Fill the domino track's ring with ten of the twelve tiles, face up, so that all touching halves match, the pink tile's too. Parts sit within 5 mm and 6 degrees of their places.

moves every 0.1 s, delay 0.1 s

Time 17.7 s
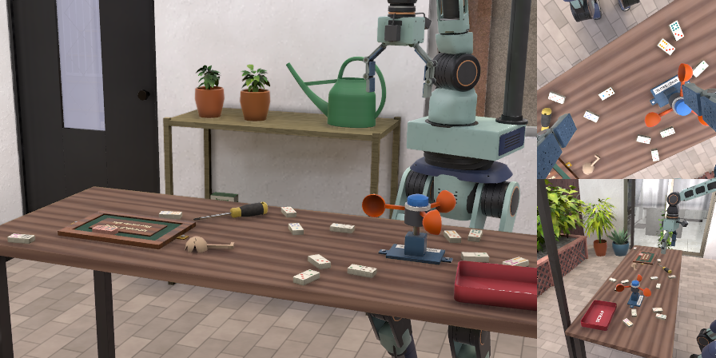C514 R578561707500600499579500439138e620468781

hold
B500499500
B502498500
B503495500
B505492500
B506490500
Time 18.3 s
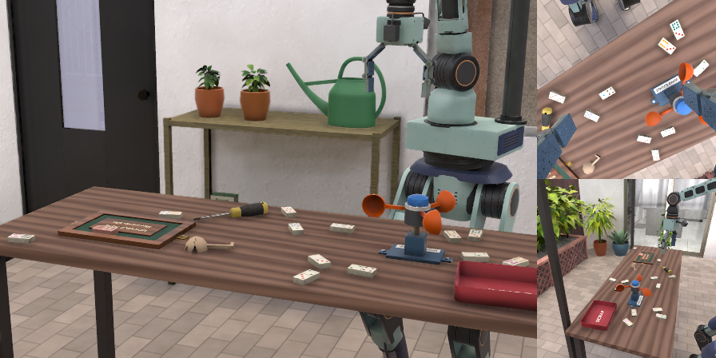C514 R577561707500600499579500439138e619468781

B508488500
B509485500
B511482500
B512480500
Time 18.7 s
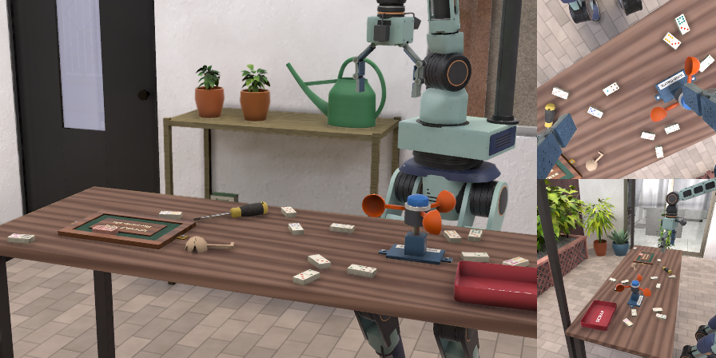C514 R571561707500600499579500439138e612468782

B514478501
B515477501
B516475500
B517473500
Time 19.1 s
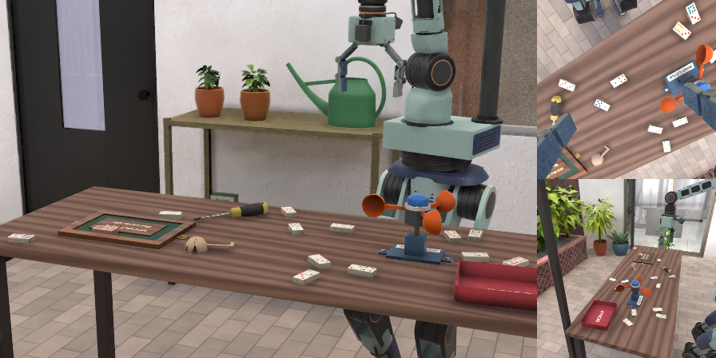C514 R560561708500600499579500439138e601468783

B518470500
B520469500
B521467500
B521466501
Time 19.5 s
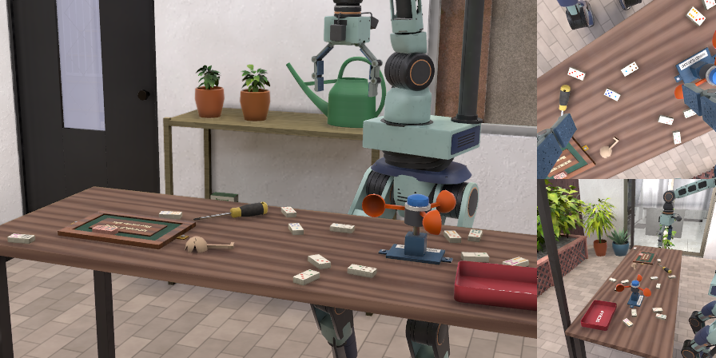C514 R543561710500600499579500439138e582468784

B522465501
B523464500
B523464500
B523462501
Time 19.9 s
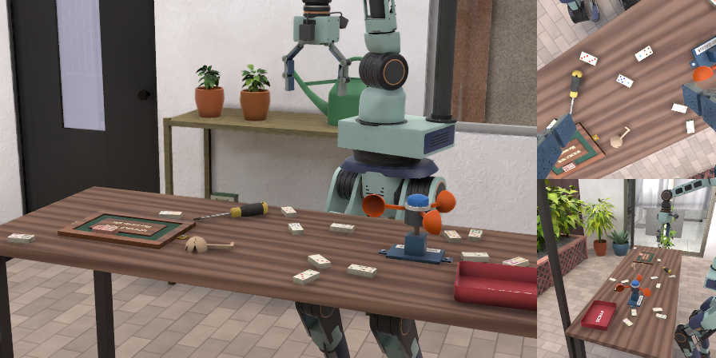C514 R527561711500600499580500439138e568468786

B524461501
B525460500
B525461500
B525461500
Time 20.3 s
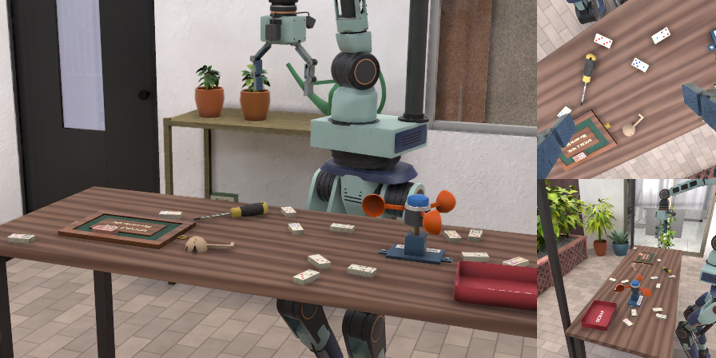C514 R504561713500600499580500439138e543468788

B524461501
B525460501
B525461500
B524461500
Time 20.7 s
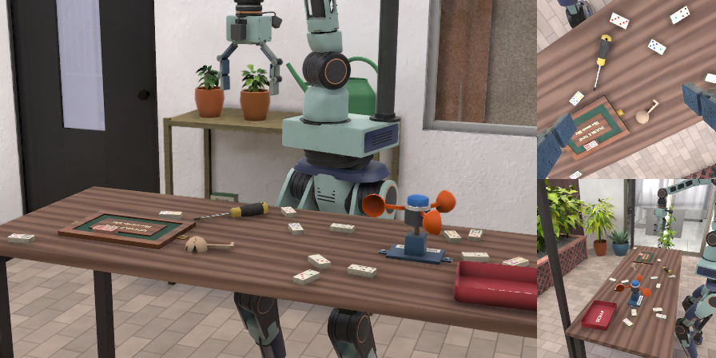C514 R487561715500600499580500440138e528468789

B523462500
B523463501
B523464501
B522465500
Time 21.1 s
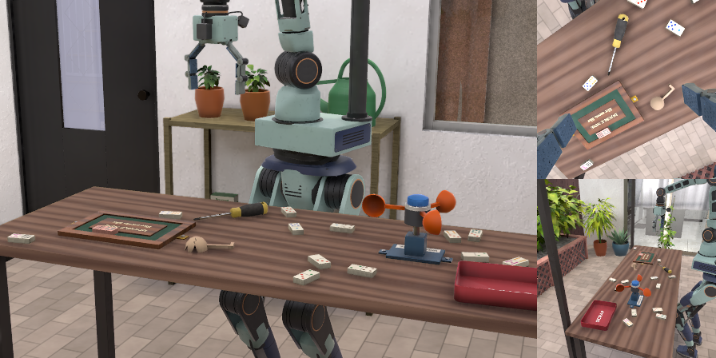C514 R467561717500600499580500440138e508468791

B521466500
B521467500
B520469501
B518471501
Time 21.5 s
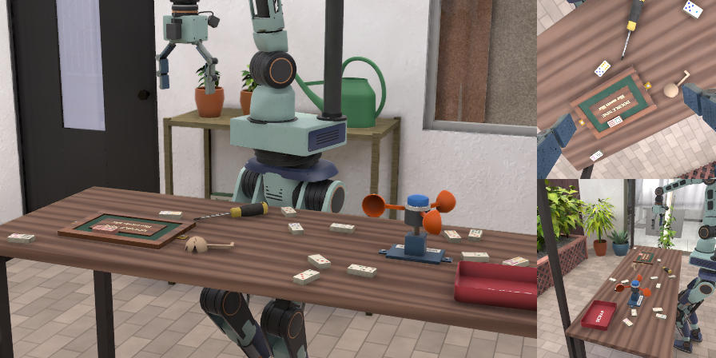C514 R449561718500600499580500440138e490468793

B517472500
B516474500
B516476500
B514479500
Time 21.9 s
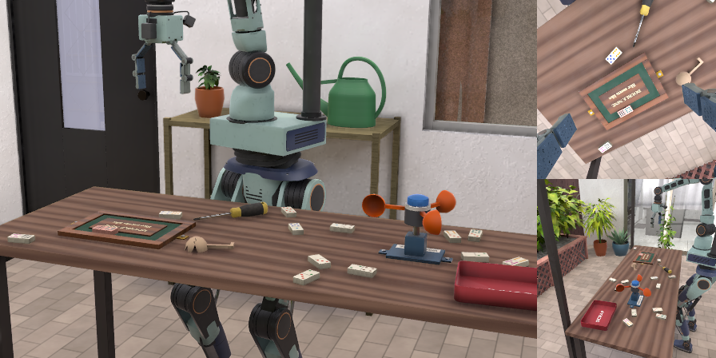C514 R434561719500600499580500440138e475468794

B512480500
B511482500
B510485500
B508488500
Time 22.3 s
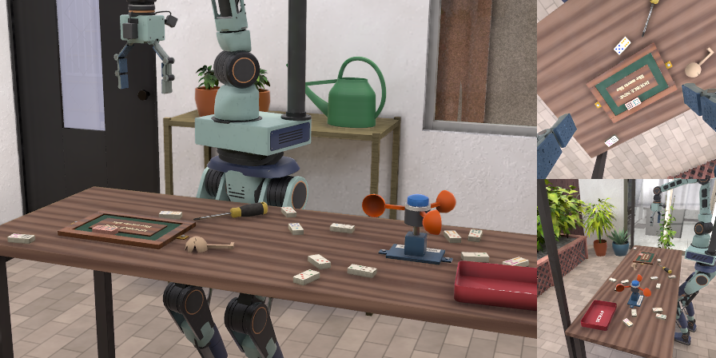C514 R424561720500600499580500440138e465468795

B506490501
B505492501
B504494500
hold
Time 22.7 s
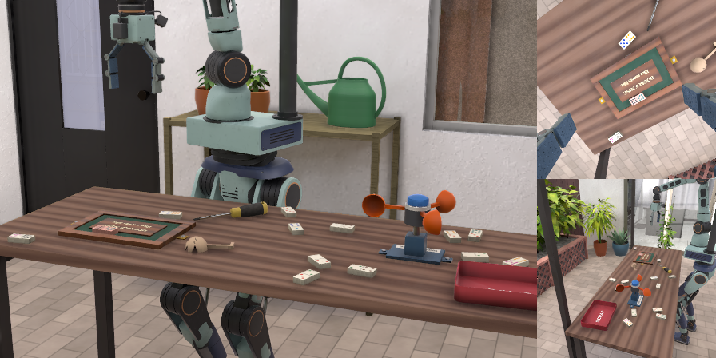C514 R419561720500600499580500440138e459468795

hold
hold
hold
hold
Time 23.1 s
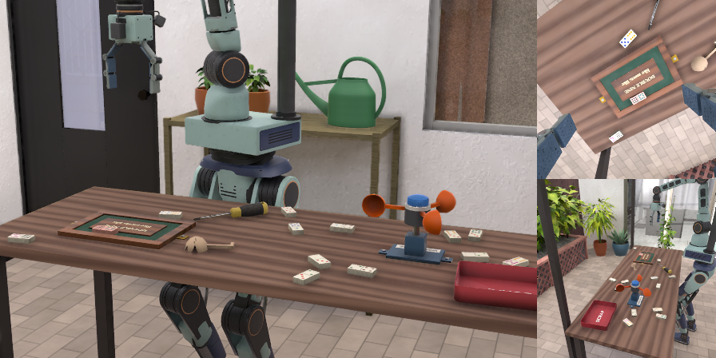C514 R418561720500600499580500440138e458468795

Re494500503
hold
Re491501505
hold
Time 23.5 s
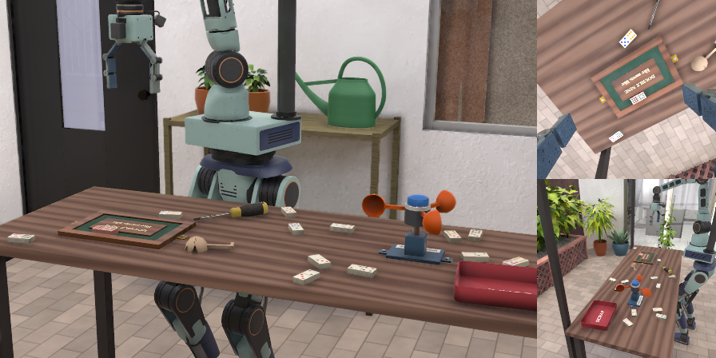C514 R418561721500600499580500440138e457467796

Re490502505
Re487502506
Re485502507
Re483503507
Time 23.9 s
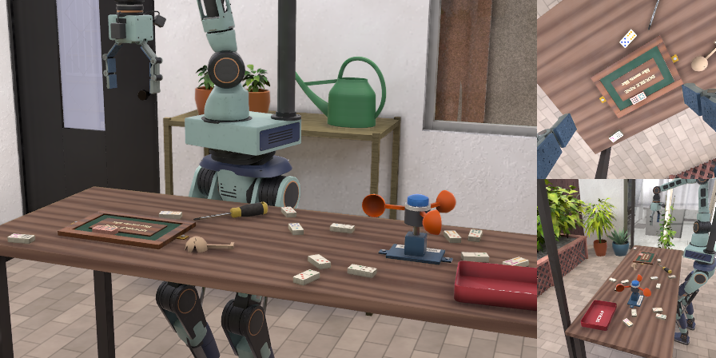C514 R418561720500600500580500440138e452468798

Re480505508
Re478506509
Re475507509
Re472509509
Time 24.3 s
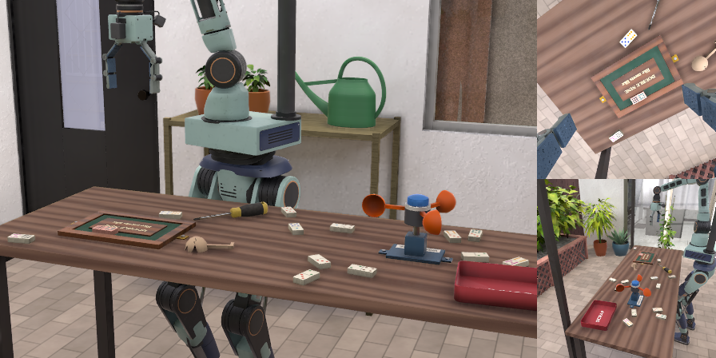C514 R418561721500600499580500440138e444470802

Re470512509
R501501500500500500460e472512508
R506504501500499500460e484507504
R514508503501497500460
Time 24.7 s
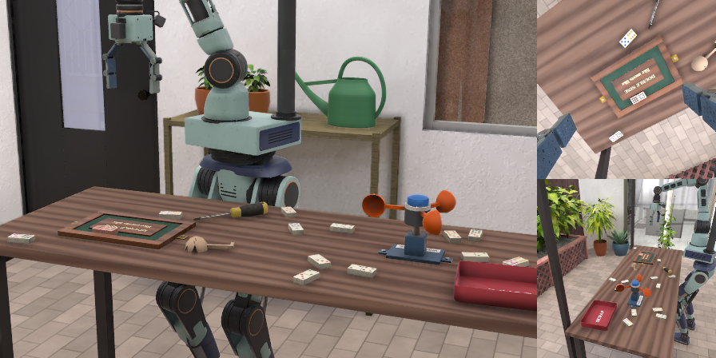C514 R418561721500600499580500440132e431475807

R525513505500494500460
R535518508500491500460
R542522510500489500460
R545525510500488499461e503499502
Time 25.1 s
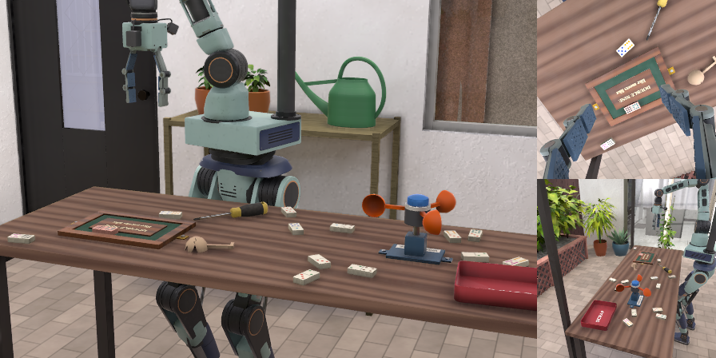C514 R428567723499600500585500447085e434474808

R547526511500487499500e501500499
R547525511500487499500e503499495
R547525511500488499500e506498491
R547525510500488499500e508497487
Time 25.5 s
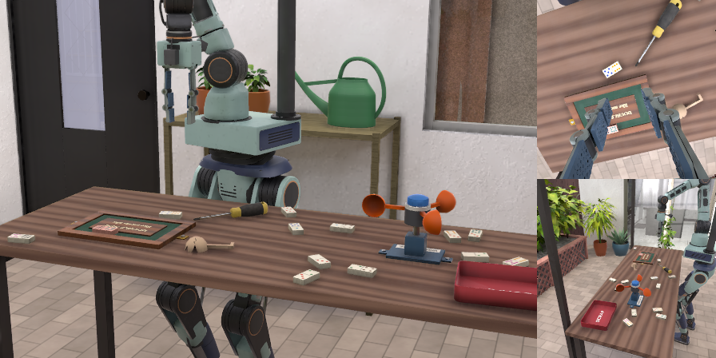C514 R451579728499600500594500466046e437472806

R548526510500487499500e512496483
R547525510500487499500e516496481
R548525511500488499500e517497478
R547525511500488499500e516498474
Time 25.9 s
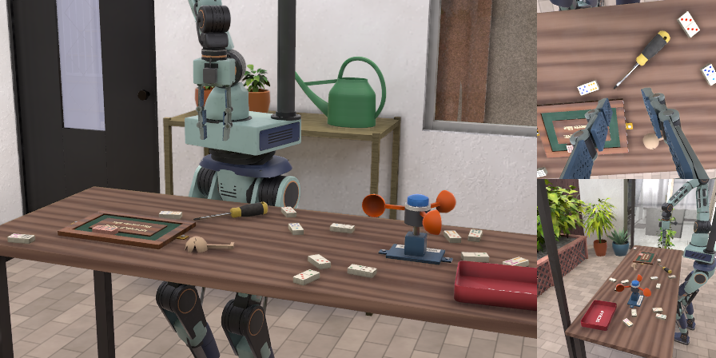C514 R470589732499600500599501483046e443471800

R544524509500488499500e515500472
R542523508500489499500e506505467
R541523509500489499500e496511458
R541525509500489499500e497516451
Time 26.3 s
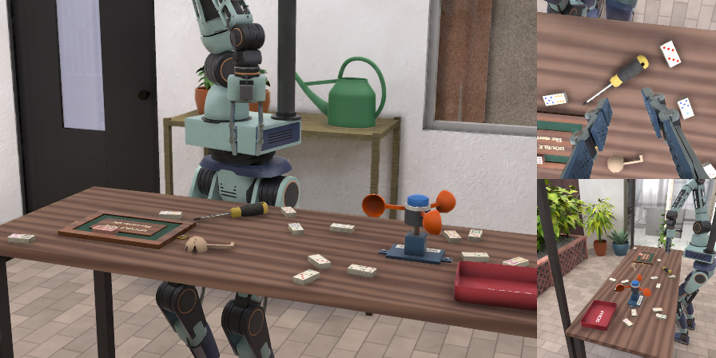C514 R489600736499600500600501500046e449471787

R540528508500489499500e510517451
R538532507500490499500e522517453
R533536507499491499500e528518455
R526538506499493499500e530520459
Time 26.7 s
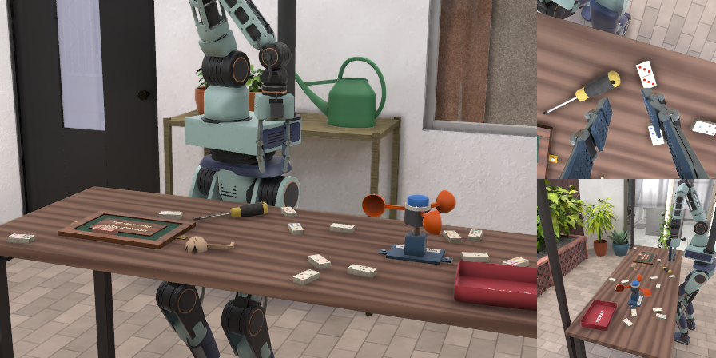C514 R507613740499600501599500517046e453478765

R518537505500495499500
R510531503
R504521501499499500500
R501510500
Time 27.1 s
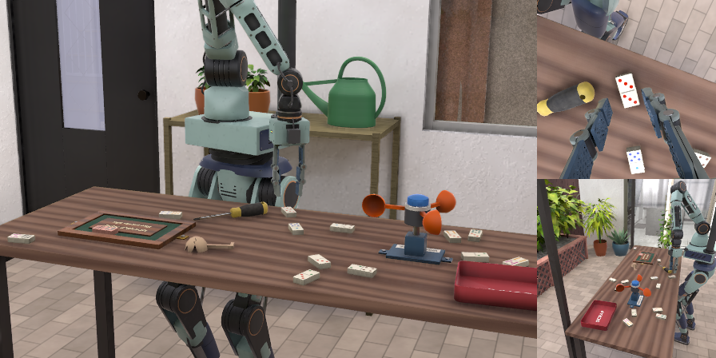C514 R515629742500600501597500524046e465487749

R500504500
hold
hold
hold
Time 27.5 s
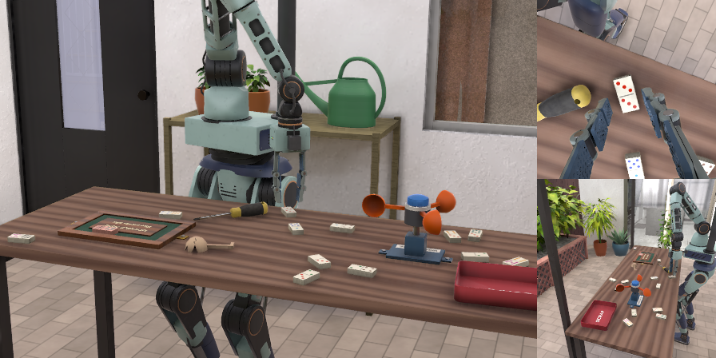C514 R515632742500600500597500524046e468488747

R501508501
R501517501
R501518501
R500513501
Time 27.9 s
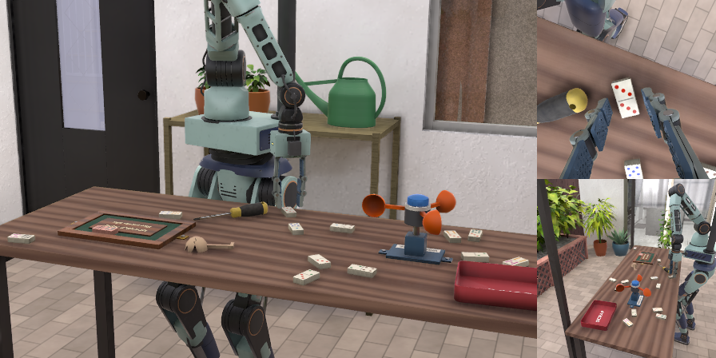C514 R516637742500600500597500524046e471490745

R500507500
hold
hold
hold
hold
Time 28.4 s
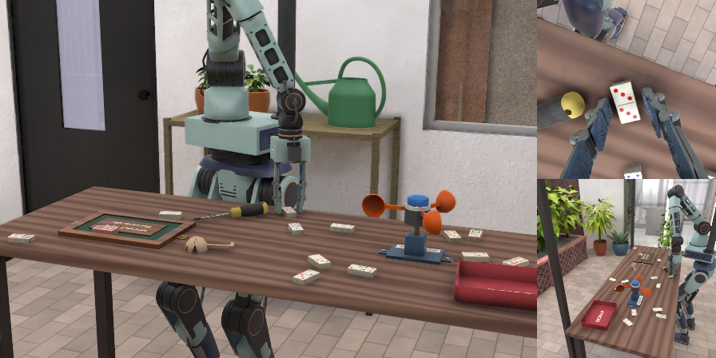C514 R516640742500600500597500524046e473493742

R500500500500500500460
R500500500500500500460
R500500500500500500460
R500500500500500500466
hold
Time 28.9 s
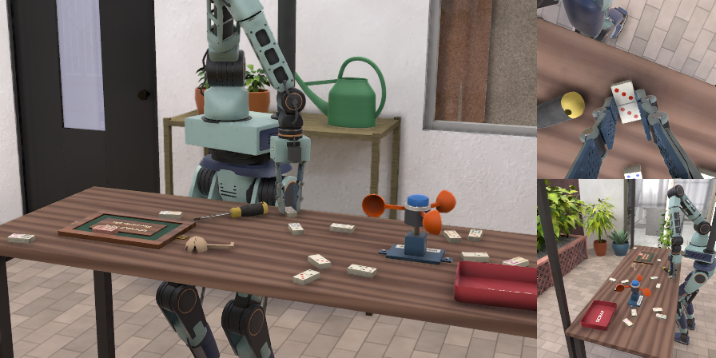C514 R516640742500600500597500524027e473493742

hold
R500499500
R500493500
R499486499
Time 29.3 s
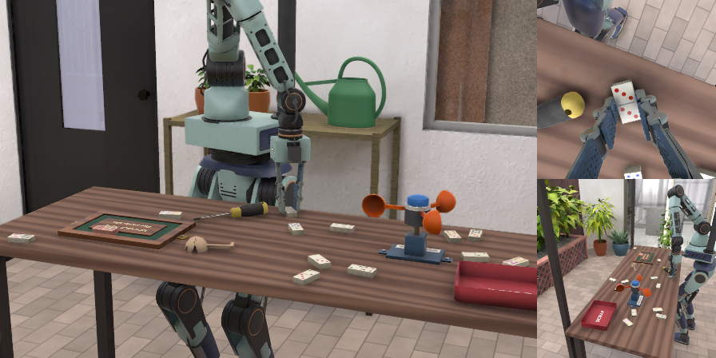C514 R516639742500600500597500524027e473493743

R494475496501498500500e475487514
R486468491501496500500e463484520
R473472482500492500500e457488520
R462481474500488500500
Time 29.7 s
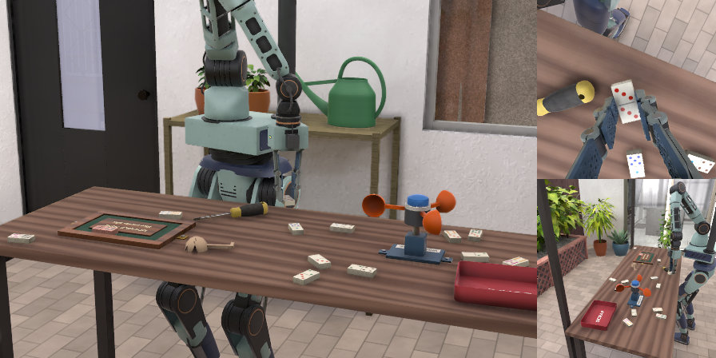C514 R513629740500600500596500527027e464487749

R457491470501486500500
R455498469501486500500
R454502469500485500500
R454502469499485500500e462513506
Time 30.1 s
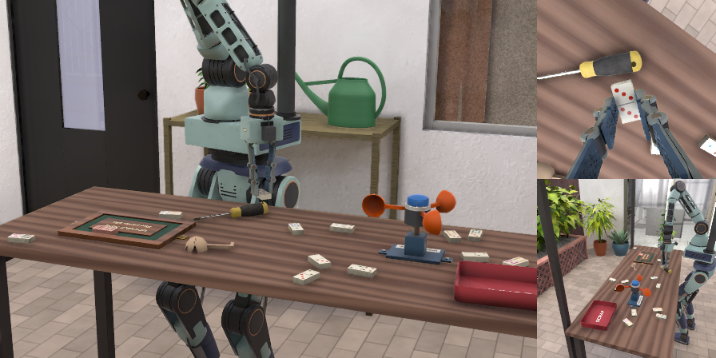C514 R495624728500600501589499545027e444487755

R455502469499485501500e464515506
R454502469499485501500e467516505
R454502469500485501500e470516505
R454501468500485500500e472518505
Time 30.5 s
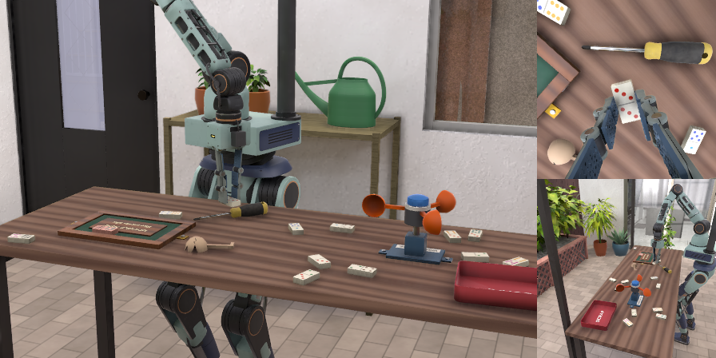C514 R474625714500600500576499565027e427494757

R455502468499485500500e474519505
R455502469499485501500e476520503
R456502469499486501500e479521501
R455503469499486501500e481522500
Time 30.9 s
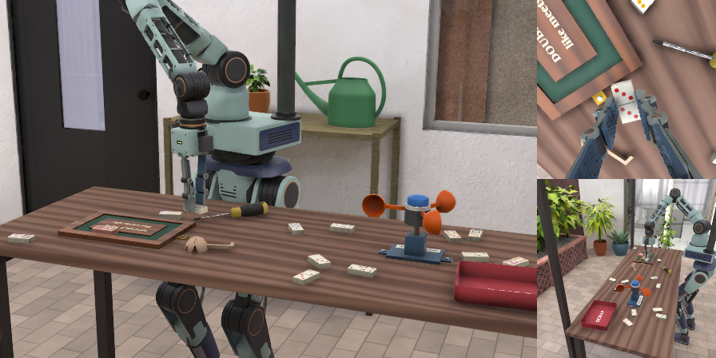C514 R454626700501600501560499580027e415503759

R458505471499486501500
R462507473499487501500
R471509480500490501500
R481511487500494500500
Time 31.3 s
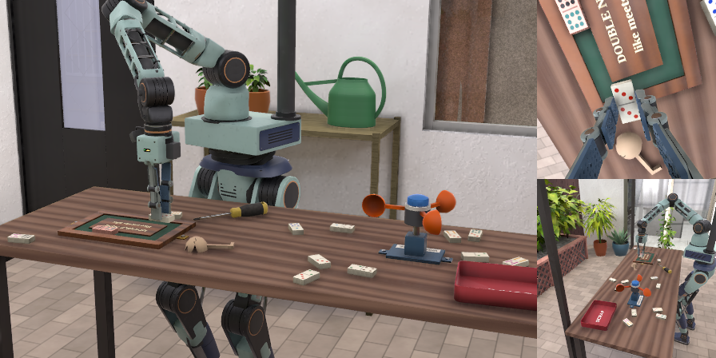C514 R435628688500600500542499591027e407514758

R490508492499497500500
R497504497
R500502500
hold
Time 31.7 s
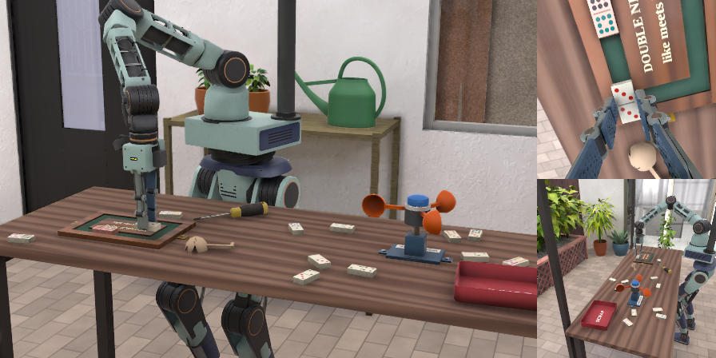C514 R429631684500600500537500593027e406518757

hold
hold
R499504500
R498509500
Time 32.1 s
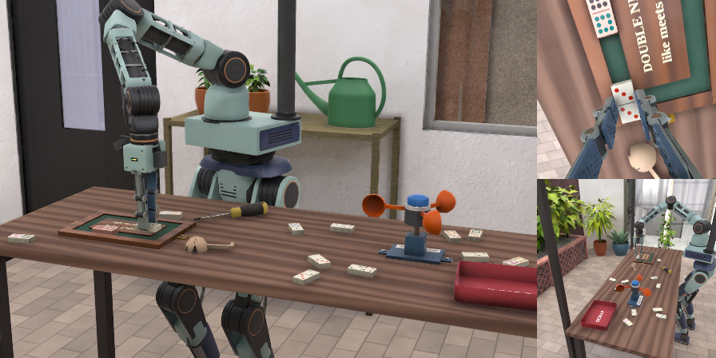C514 R429632684500600500537500593027e406518757

R498511500
R499510500
R500508500e498506498
R501506500e498505499
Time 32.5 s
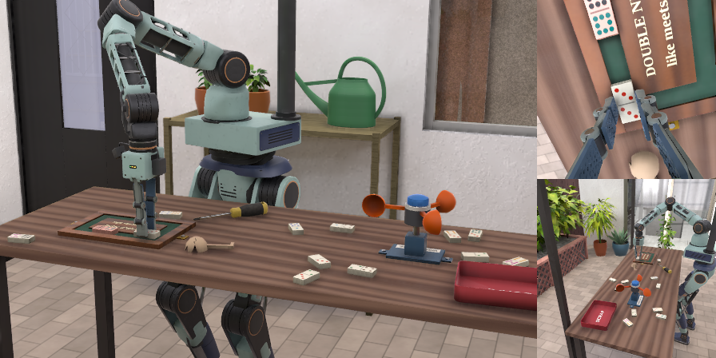C514 R429636684500600500537500593027e405520756

Re500502499
R500501500
hold
hold
R500500500500500500519
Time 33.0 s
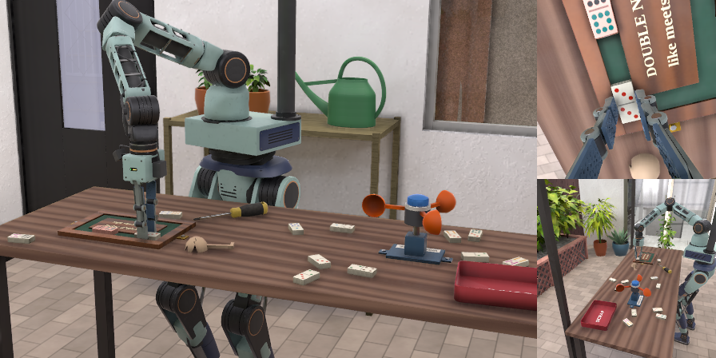C514 R429637684500600500537500593027e405522755

hold
hold
hold
hold
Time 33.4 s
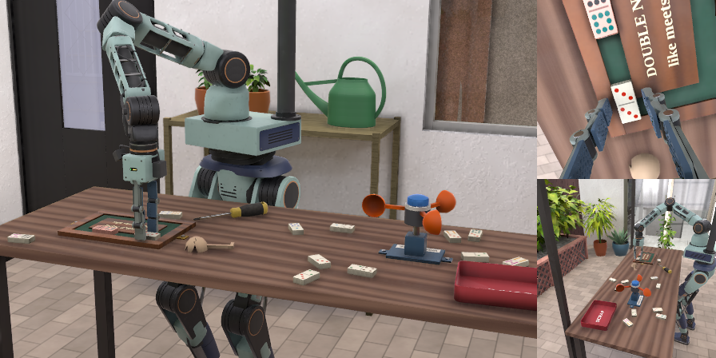C514 R429637684500600500537500593046e405522755

hold
R500497500
R500492500
R505485501
R515478503
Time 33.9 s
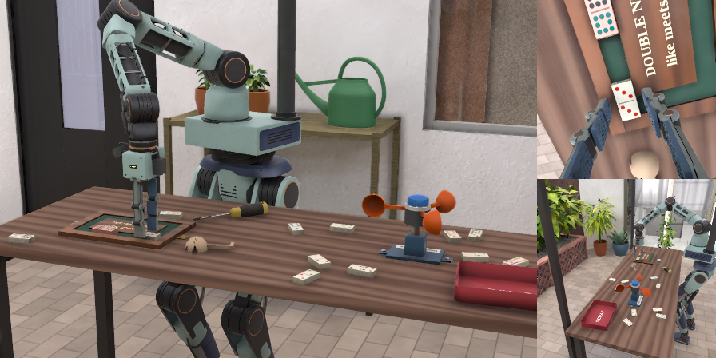C514 R429635684500600500537500593046e405521756

R528478505e510482501
R541485508e513485495
R549493510e517488490
R551498510e519491487
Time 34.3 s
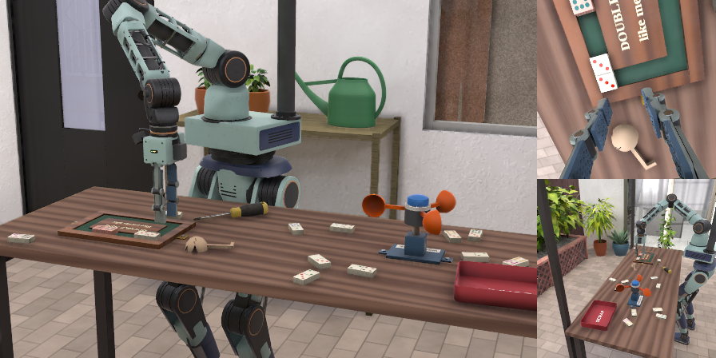C514 R443627687500600500537500593046e409514756

R551500510e520493485
R551500510e521494484
R551500510e522495484
R550500510500500500500e524496484
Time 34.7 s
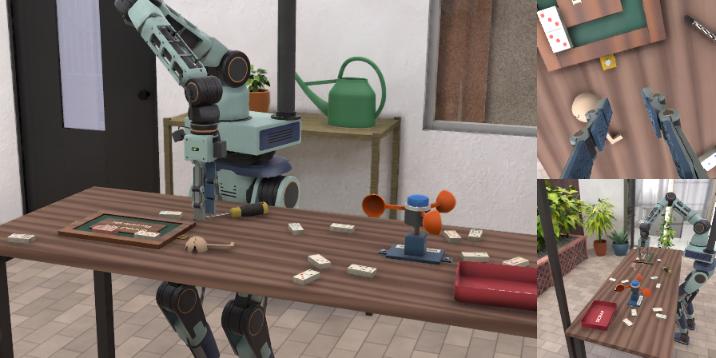C514 R469627692500600500537500593046e421509748

R551499510e526497483
R550500510e526499483
R551500510e528500483
R550500510e529501484
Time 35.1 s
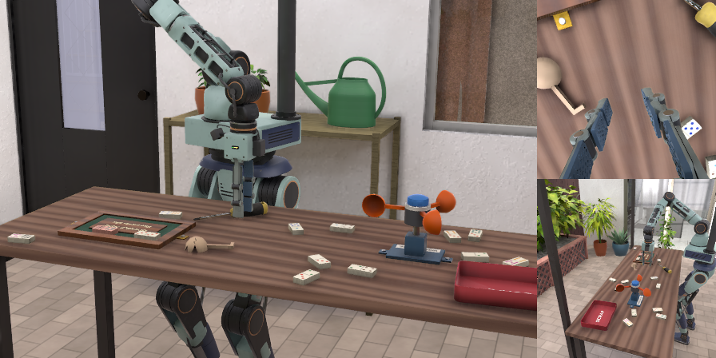C514 R491627696499600500537500593046e433508740

R551500510e531502484
R551500510e532504484
R550500510
R551500510
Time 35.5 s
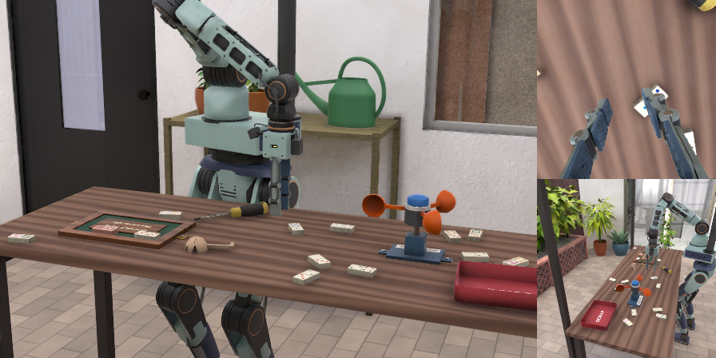C514 R511627700499600500537500593046e444509734

R551501509
R550502510
R548504510
R543507508e532513491
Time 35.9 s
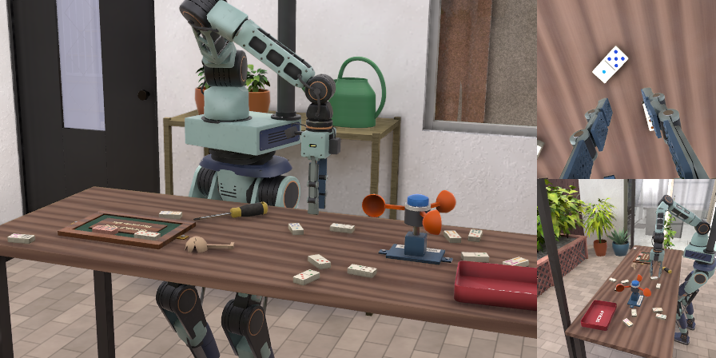C514 R534627704499600500537500593046e461511729

R535511506e526515492
R523514504e519513494
R512512503
R504507501
